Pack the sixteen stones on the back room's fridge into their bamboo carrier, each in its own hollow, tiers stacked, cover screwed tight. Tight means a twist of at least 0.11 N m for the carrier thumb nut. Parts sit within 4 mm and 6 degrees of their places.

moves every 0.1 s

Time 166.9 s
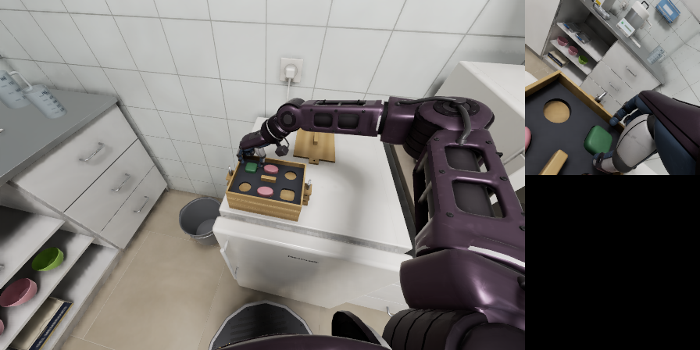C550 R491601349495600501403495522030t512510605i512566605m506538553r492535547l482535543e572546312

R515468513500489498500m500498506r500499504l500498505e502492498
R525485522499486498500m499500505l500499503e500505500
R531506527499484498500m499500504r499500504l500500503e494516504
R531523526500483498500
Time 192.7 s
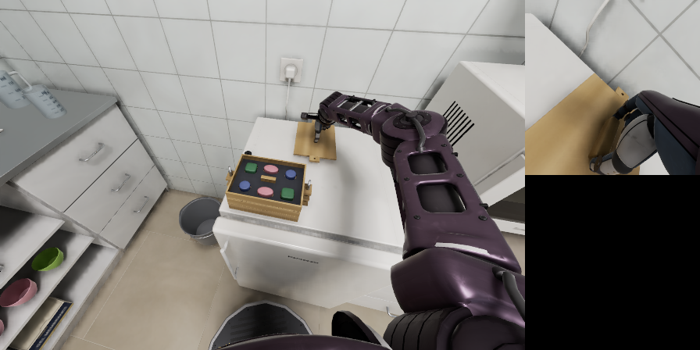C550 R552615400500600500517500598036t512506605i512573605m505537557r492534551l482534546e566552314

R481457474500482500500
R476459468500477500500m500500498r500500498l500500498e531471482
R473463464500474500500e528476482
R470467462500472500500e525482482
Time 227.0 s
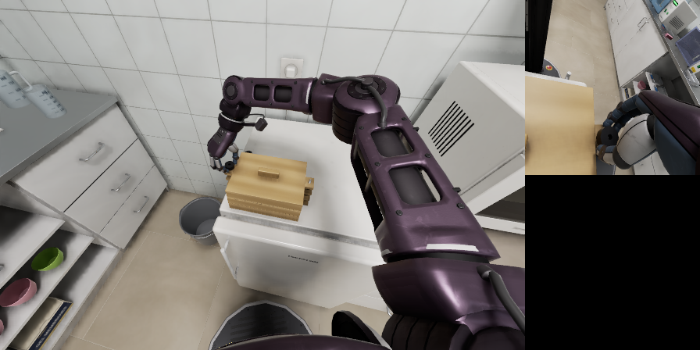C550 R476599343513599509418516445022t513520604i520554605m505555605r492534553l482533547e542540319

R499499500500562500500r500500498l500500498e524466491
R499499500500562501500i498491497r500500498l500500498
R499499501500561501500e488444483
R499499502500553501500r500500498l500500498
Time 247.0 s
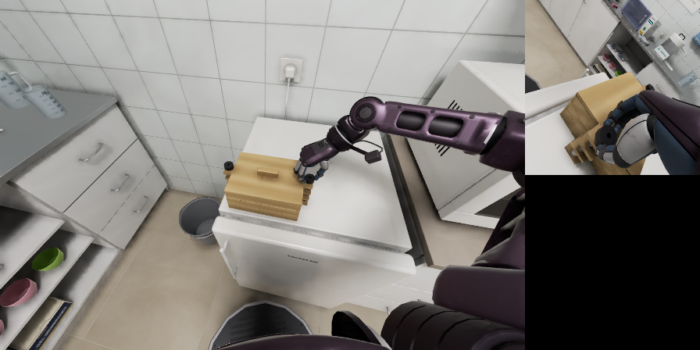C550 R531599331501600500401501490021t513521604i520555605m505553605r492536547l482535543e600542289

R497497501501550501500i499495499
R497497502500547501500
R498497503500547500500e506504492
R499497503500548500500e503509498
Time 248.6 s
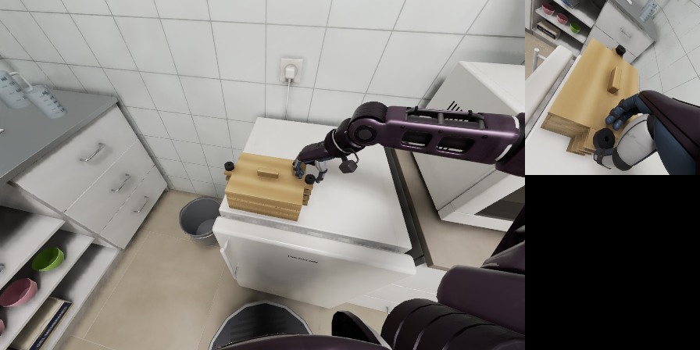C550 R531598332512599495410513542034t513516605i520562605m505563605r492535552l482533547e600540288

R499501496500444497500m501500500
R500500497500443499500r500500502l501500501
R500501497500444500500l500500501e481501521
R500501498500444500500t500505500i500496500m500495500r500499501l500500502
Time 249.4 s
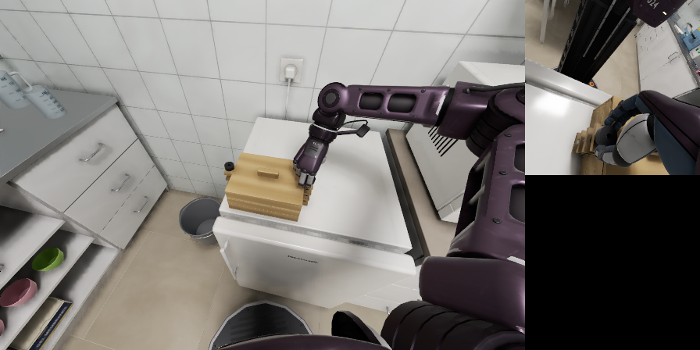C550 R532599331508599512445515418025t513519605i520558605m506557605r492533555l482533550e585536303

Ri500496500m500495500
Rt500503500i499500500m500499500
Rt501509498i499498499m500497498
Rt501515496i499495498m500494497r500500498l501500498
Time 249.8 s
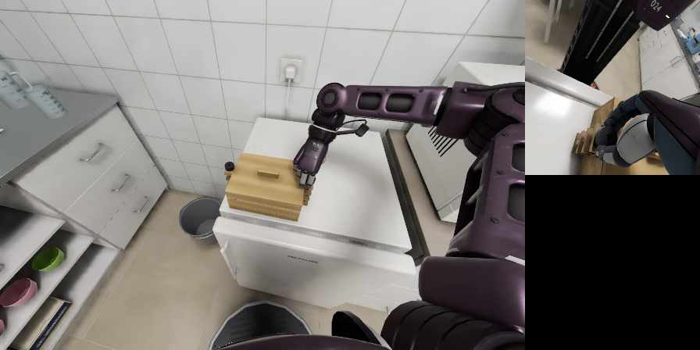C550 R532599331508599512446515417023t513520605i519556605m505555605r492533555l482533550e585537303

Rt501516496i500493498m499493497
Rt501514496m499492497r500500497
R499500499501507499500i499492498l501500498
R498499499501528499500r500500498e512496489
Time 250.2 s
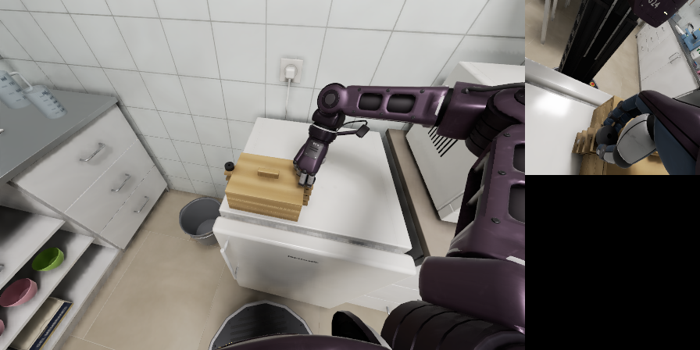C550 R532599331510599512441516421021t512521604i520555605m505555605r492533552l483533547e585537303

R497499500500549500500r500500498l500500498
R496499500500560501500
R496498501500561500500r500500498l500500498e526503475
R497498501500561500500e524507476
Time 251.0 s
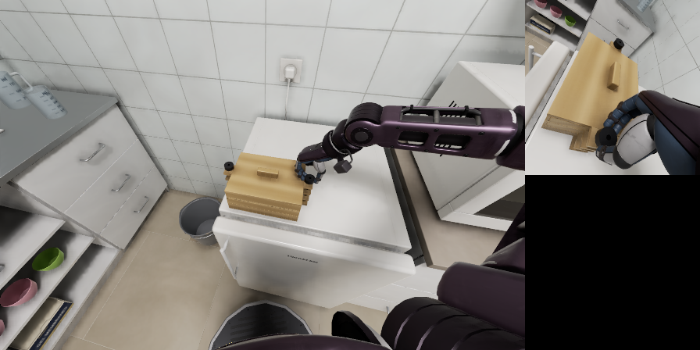C550 R531599332512599490424515563022t512520604i520554605m505554605r492534548l482534544e599537288

R501499503500559500500
R501499502501560500500r499501499l500501499
R502499501501562500500t501513497m500496499
R502499500500563499500t501505499i500498499m500498499r500501500e474484524
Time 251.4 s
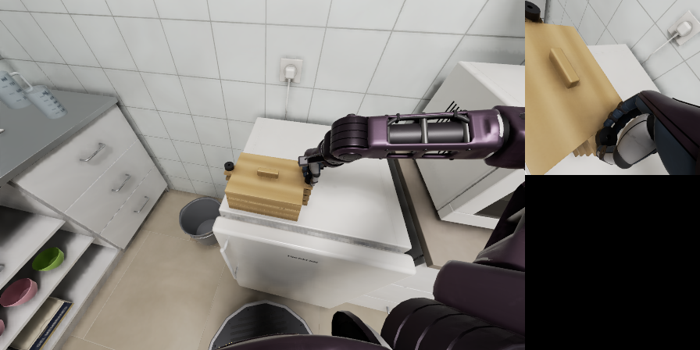C550 R532599332499599485496515599022t512520604i520555605m505554605r491535547l482535543e597537292

R502500499500557499500t500499500i500501500m500501500r501499501l500499501e466469524
R501499499500519498500t500497500i500503500m500503500l500499501e483474508
R499498500500475498500t501495500i500505500m500504500
R499498500499447499500t501495500i500506500m500507500r500500503l500500501e530522477
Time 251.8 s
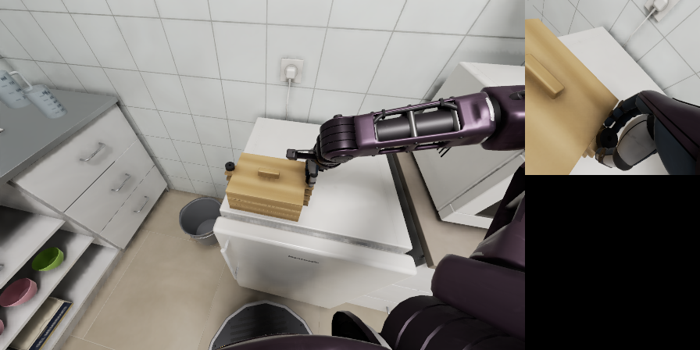C550 R532599332499599485504515599030t512516604i520559605m505558605r492534548l482534544e592529295

R499498500500440499500t501498500r499500503
R498499500500439499500t501500500r499499503l501499504
R496499500500440500500t501502500r499501503l500499503
R496499499500441500500i500501500r500500503l500500503e507511495
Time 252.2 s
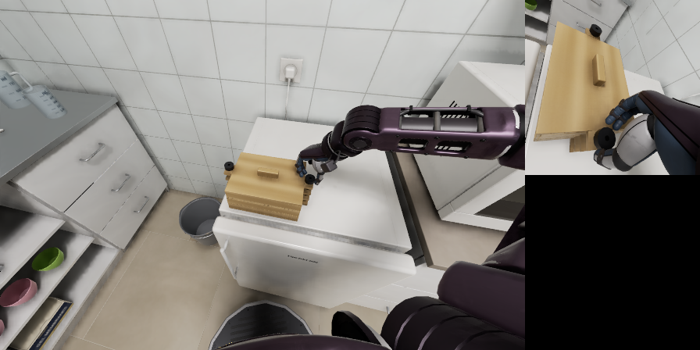C550 R531598332511599489430515569034t513515604i520562605m505563605r491534553l482533547e599536288

R497499498500441500500t500501500r500501503l500500501e501515503
R498500496500440500500m501500500r500500502l500500501
R498501496499439500500l500500501
R498501496500438500500r500500501
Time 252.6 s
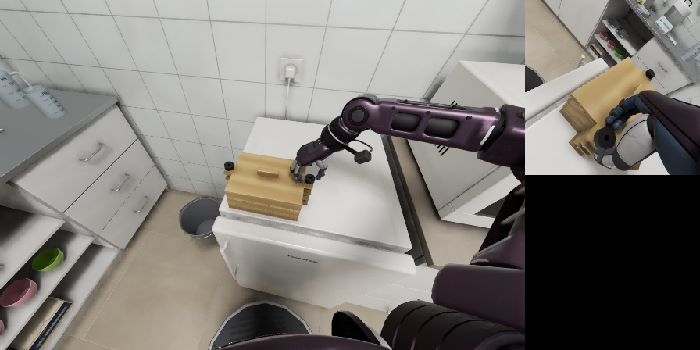C550 R531598331516599499401516506034t513516604i520563605m505563605r492534555l482533548e597540292

R499501497500438500500t500502500i500499500m500498500l501499502e478500524
R501501497500438500500t500505500i500496500m500495500e474490524
R502501498500439500500e469480524
R502501499500455500500t500499500i500496500m500495500e474479517
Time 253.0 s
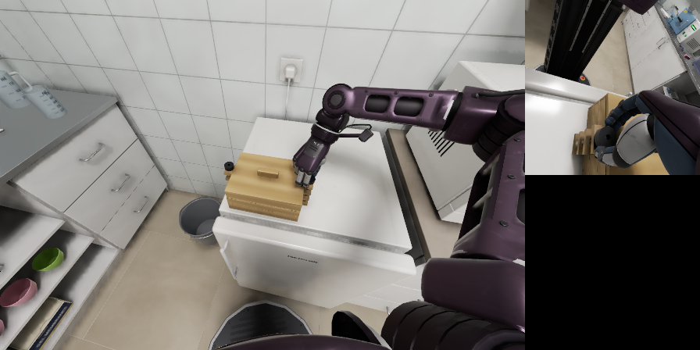C550 R531599331509599512438515423028t513519605i520559605m506558605r492534556l482533550e588538301

R501501499500478499500i500496500m500495500
Rt500498500i500496500m500495500
Ri500496500m500495500
Ri500496500m500500499
Rt500502500i500501500m500498499
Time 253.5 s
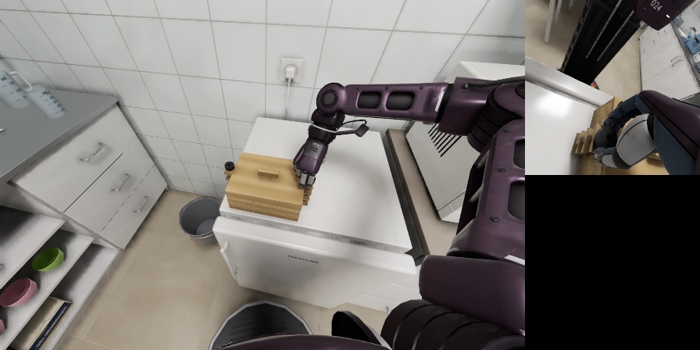C550 R532599331508599513446515417026t513517605i520555605m506555605r492534556l482532550e584534303

Rt500507499i500498499m500496498r500500499l500500499
Rt501512498i499496499m499493498r500500497l500500498
Rt501515496i499493498m499491497l501500498
R500499500500507500500l501500498
R498499500500528500500t500511498r500500498l501500498
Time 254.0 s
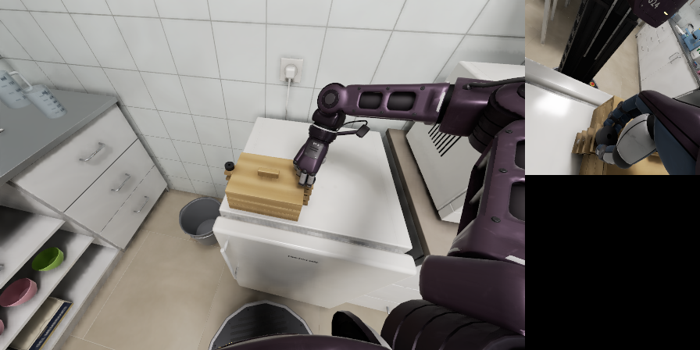C550 R532599331509599512440515421021t513521604i520555605m505554605r492534553l483533548e585535303

R497499500500549500500t500510498r500500498
R497498500501560500500t500512497r500500498l500500498
R497498501501562500500t501514496i499493498m500492497r500500498l500500498e527506475
R497498502500562500500r500500498
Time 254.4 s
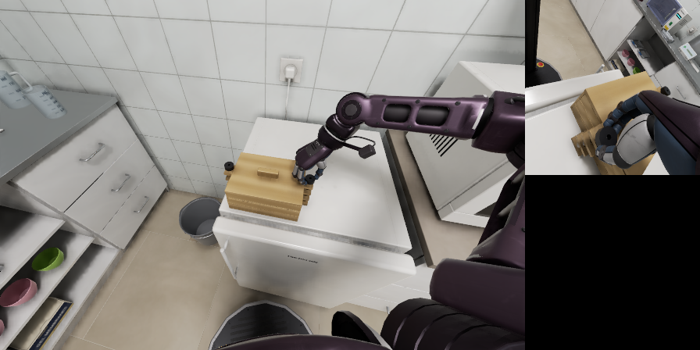C550 R531599331516599504404516478021t512520604i520554605m505554605r492534551l482533546e594536295

R498498503500562501500r500500498l500501498
R498498503501559501500m500492497r500501498
R499498503501557501500e510508489
R500498503500558500500e508516495
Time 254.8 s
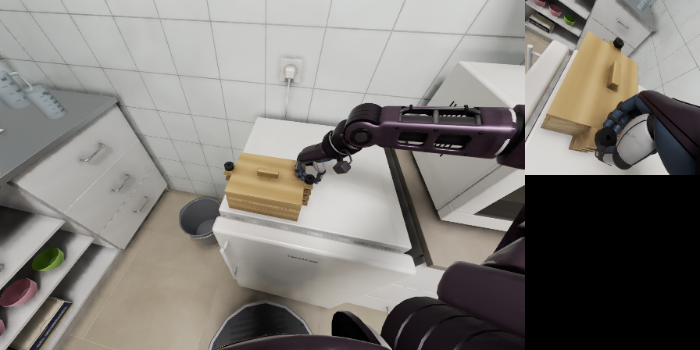C550 R531599332512599491424515563021t513519604i520553605m505553605r492534548l482534544e599536289

R501498503500559500500
R502498502500561500500t501516496i499495499r500501499l500501499
R503498500501561500500t500513497i499496499m500495498e484489516
R502499499501562500500t500505499i500499499m500498499e476479522
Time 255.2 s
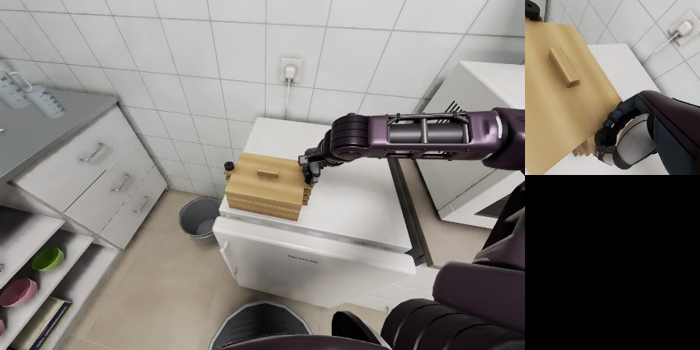C550 R532599332500599485496515599022t513519604i520554605m505553605r492535548l482535543e597538292

R501499499500557499500t500499500i500501500m500501500r500499501l500499501e467467524
R500499499500520499500t500497500i500503500m500503500l500499501e482475509
R499498499500475499500t501495500i500505500m500504500
R498498499499446500500t501495500i500506500m500509499r500500503l500499503e530519476
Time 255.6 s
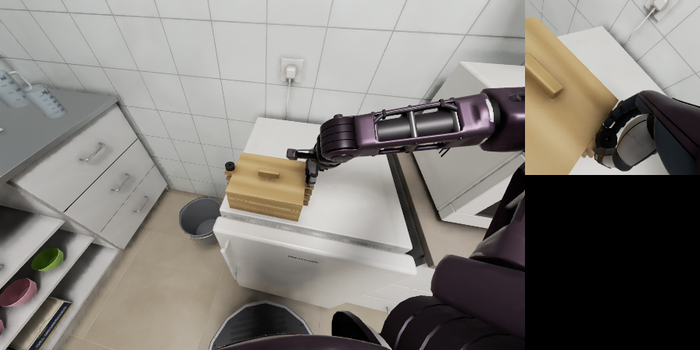C550 R532599332499599485504515599029t513515604i520558605m505557605r492534549l482534544e592530295

R499498500500439500500t500499500i500505500
R498499500500439500500t500501500m500504500r500500502
R496499500500441500500i500502500r500500502l501500501
R495499498500442500500t500502500l501500501
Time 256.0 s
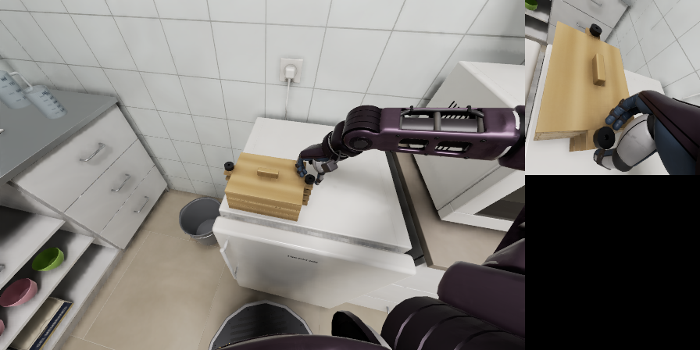C550 R532598332511599489430516569035t513515604i520562605m505563605r492534552l482533547e599536288

R496499498500443500500t500501500l500500501
R498500497500443500500r500500502l500500501
R498500496500441500500l500500501e489505515
R498501496500438501500l500500501e483502520
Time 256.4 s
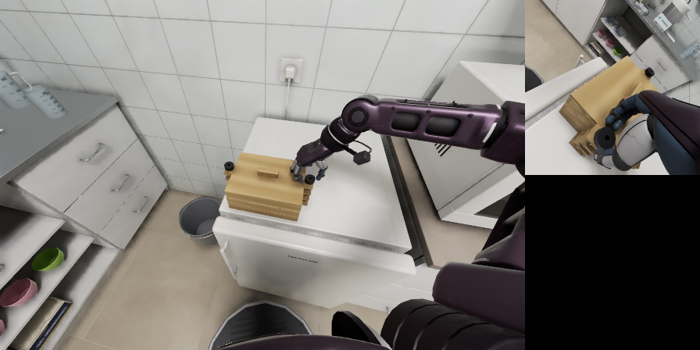C550 R531598331516599499402516508034t513516604i520562605m505562605r492534554l482533548e597538291

R499501497500438500500t500501500m500499500r500500502l500500502
R501501498500438500500t500505500i500496500m500495500
R502501498500438500500e472492524
R502501498500453500500t500504500m500495500e475484518
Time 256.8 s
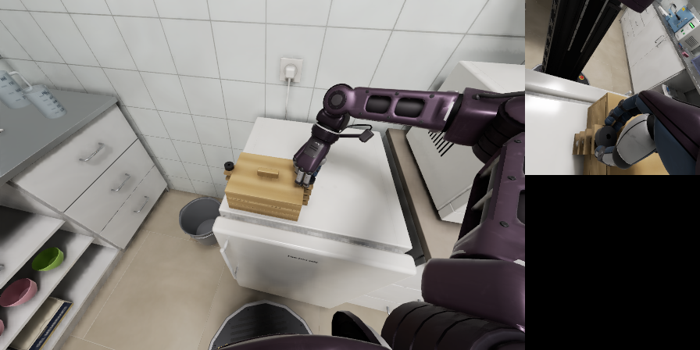C550 R532599331509599512437515424027t513519604i520559605m505558605r492534555l482533550e588539300

R501500499500475499500t500499500i500497500m500495500
R500501499500493499500i500497500m500495500
Ri500497501m501500500
R500500499i500497501
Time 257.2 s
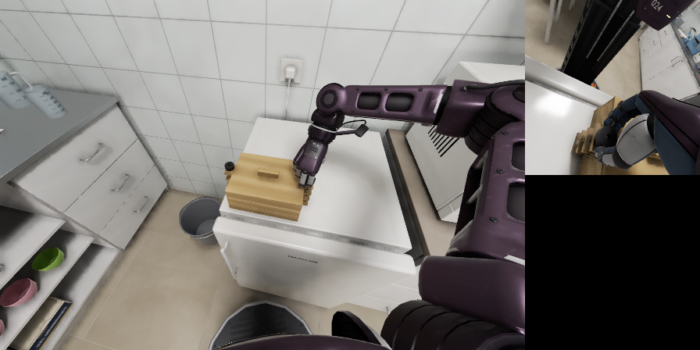C550 R532599331508599513446515417026t513518604i520556606m505556606r492534555l482533550e584536303

Rt499501500i500501500m500499500
Rt500507499i499498499m500495499r500500499
R499500500500506500500t500509498i499497498m499494498r500500497l501500498
R498499500500526500500t500507499i500497499m500495498
R497499500501547500500t500507499i500497499m500495498e520497482
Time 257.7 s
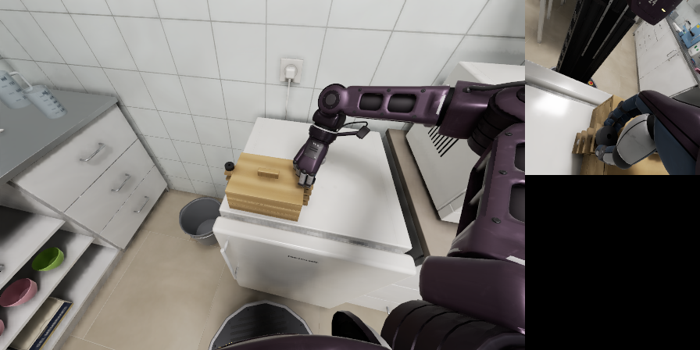C550 R532599331510599511436515425023t513520604i520556605m505555605r492534553l483533548e586536302

R497498500501559500500t500509498i500496499m500494498r499500498l500500498e526500476
R496498501500562500500t500510498i499496499r499500498e527506475
R497498502500562501500t501512497i499496499m499493498r500500498l500500498e524506476
R497498503500562501500t501514496i499496499m499493497r500500498l501501498
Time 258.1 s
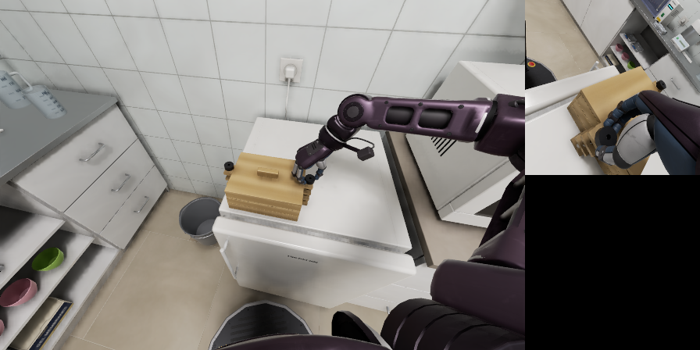C550 R531599331516599502402516487023t512519604i520555605m505555605r491534551l482533547e596537293

R498498502500559501500t501515496i499495499r500500498e512498484
R498498502500557500500m500494498r500500498l500501498e510509490
R500498503500558500500r500501498e506516496
R501499503500561500500i500496499
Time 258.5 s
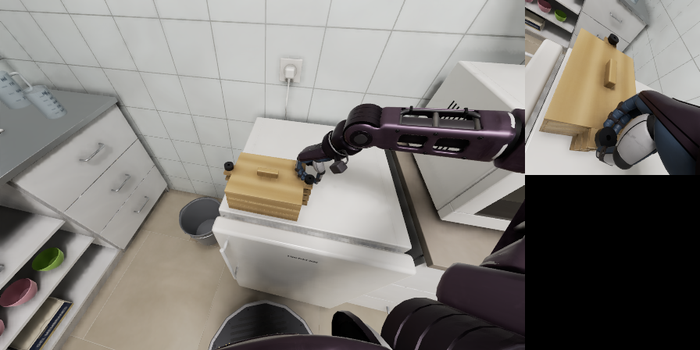C550 R531599332511599489430516569022t512519604i520554605m505553605r492534549l482534544e600539288

R502499502501563500500
R502499501501562499500t502512497i499497499m500496498l500501499e485489517
R502499500500562499500t501505499i499499499m500498499l500500499e475477523
R501500499500557499500t500499500i500501500m500501500l500500501e466464524
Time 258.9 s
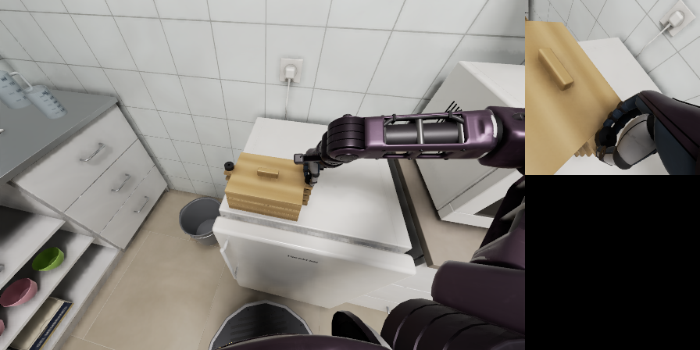C550 R532599332498599485506515599022t512519604i520554605m505554605r492535548l482534543e594536294

R500499499500520499500t500497500i500503500m500503500l500499501e483473508
R499498499500475498500t501495500i500505500m500504500
R499498499500446499500t501495500i500506501m500508500r500500503l500500501e528520477
R499498500500440499500t501499500i500505501r500499503l500500503e528530478
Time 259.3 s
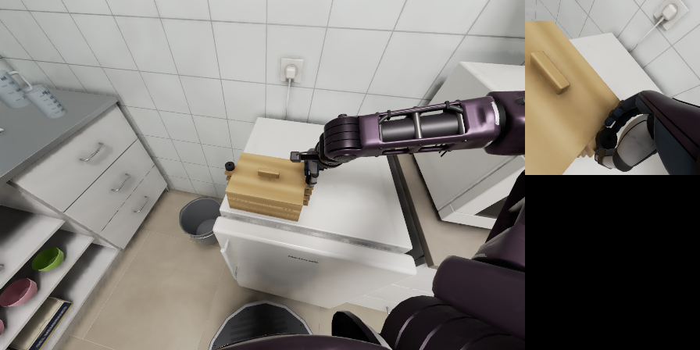C550 R532599332501599485493515599032t512515604i520559605m505559605r492535549l482534544e595532293

R499499501500440499500m500504500
R497499500500440499500r500499504l500500501
R496500498500440500500i500501500r500500504l500500501
R496500497500441500500l500500501e497501504
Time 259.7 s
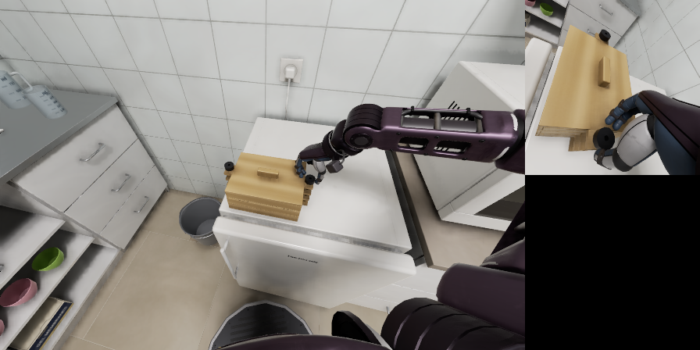C550 R531598332513599491422515561034t512515604i520562606m505563605r492533553l481534547e600539288

R498500497500441500500e491499511
R498500497500440500500r500500501l500500501
R499500496499438500500l501499502
R500501496499437500500t500502500i500497500m500498500l501499502
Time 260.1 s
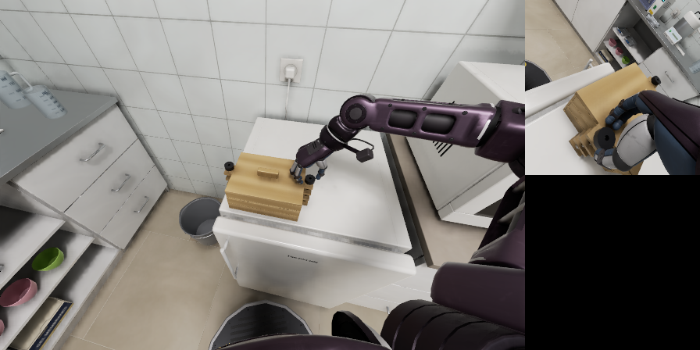C550 R531598331515599503403516484035t512515604i520562606m505563605r492534555l482533548e595539294

R501501497500438500500t500505500i500494500m500495500e476500524
R501502498500438500500e470486524
R501501499500456500500t500504500i500494500m500495500
R501500499500478499500t500499500i500494500m500495500e487490508
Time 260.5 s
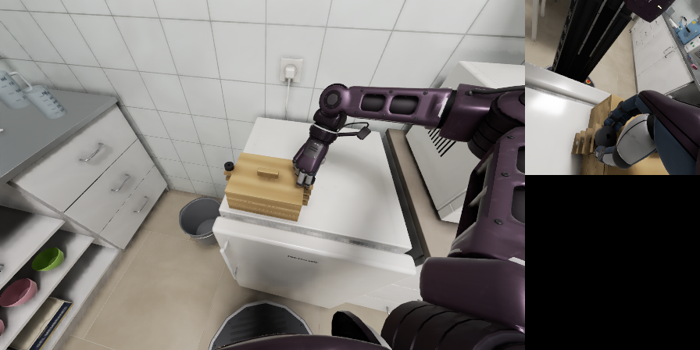C550 R532599331508599512442515420026t513519604i520557606m505558605r492534555l482533550e586537302

R501500499i500498500m500495500
Rm500495500
Rt500505499i500495498m500499499
Rt501511498i499492498m500496498r500500498l500500499
Rt501516497i499490498m500494497l500500498
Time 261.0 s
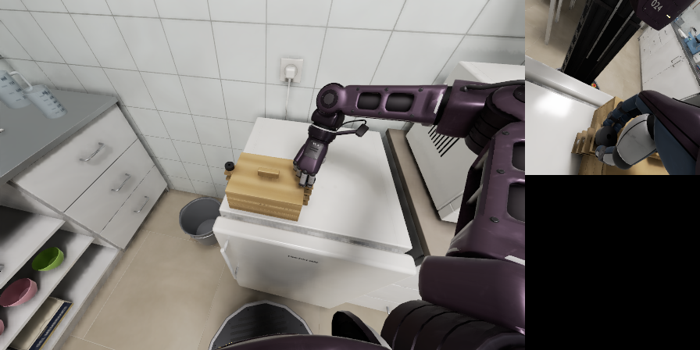C550 R532599331508599513446515417023t513520604i520555606m505555605r492534554l482533549e585536303

R500500500500507500500i498490497m500493497r500500497l501500498
R498499500500529500500l501500498
R497499500501549500500r500500498l501500498e522499481
R497499501501560500500r500500498l500500498
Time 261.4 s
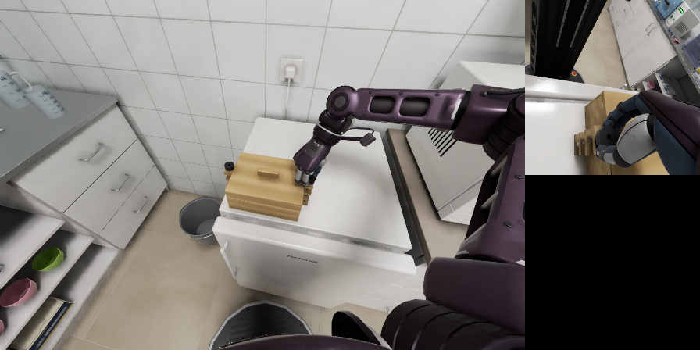C550 R532599331512599509421515440022t512520604i520554606m505555605r492534552l483533547e589536299

R496499501500562500500r500500498l500500498e526503475
R497498502500562501500e524507476
R498498503501561501500t503515496m500494498r500500498l500501498
R498498503501559500500
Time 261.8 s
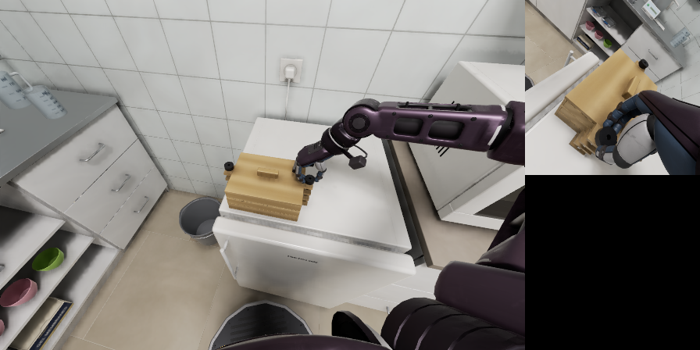C550 R531599332515599496406516530022t513519605i520554605m505554605r492533550l482533544e598537291

R499498503500557500500e509506490
R500498503500557501500t502515496i499492498m500495498r500501499l500501499
R501499503500560501500
R502499502500561500500
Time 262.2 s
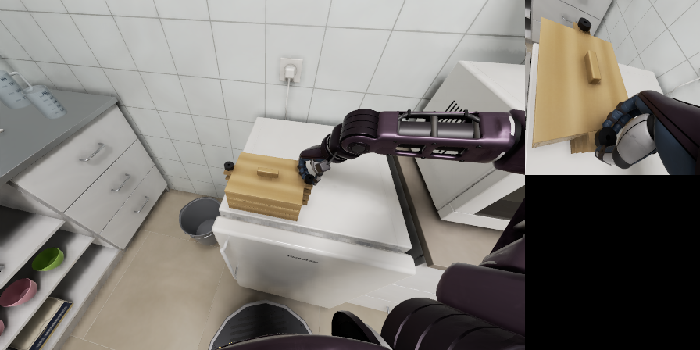C550 R531599332508599487447515583022t513519605i520553605m505554605r492534548l482534543e599538289

R502499501500561499500t501513497i499494498m500497499
R502499500500562499500t501505499i499498499m500499499e476483523
R502500499501558499500t500499500i500501500m500501500e467468524
R501499499501520499500t501497500i500503500m500503500e484473507
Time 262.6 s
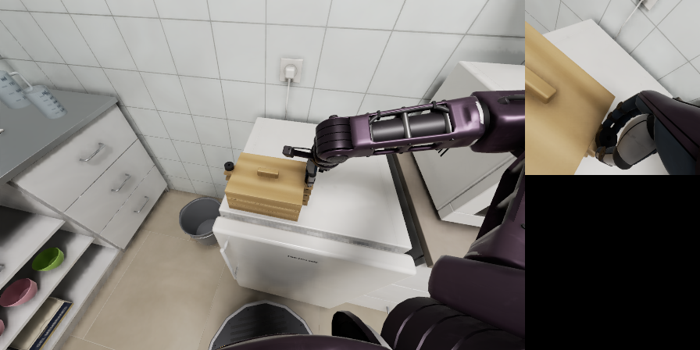C550 R532599332495599486531515594024t512518605i520554605m505555605r492534548l482534543e591532296

R499498499500475499500t501495500i500505500m500504500
R499498499499447499500t501495500i500509500m500507500r500499503l500499502e529520477
R499499500500440499500t500499500i500507500l500499504
R498499500500439499500t500501500i500504500
